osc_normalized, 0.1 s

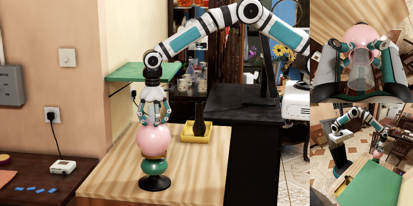R 655 282 282, 1 0 -100, 0 100 0, 60, tips 0 -38 146, 35 -12 145, 22 31 146, -22 31 145, -36 -12 146. Base. Camera 116 1706 803, 33 -90 -28, -94 -34 -2

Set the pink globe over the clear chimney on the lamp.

[0.000, 0.001, -0.010, 0.000, 0.000, 0.000, 0.43, 0.000, 0.000, 0.000, 0.000, 0.000, 0.000, 0.000, 0.000, 0.000, 0.000, 0.000, 0.000, 0.000, 0.000, 0.000, 0.000, 0.000, 0.000]
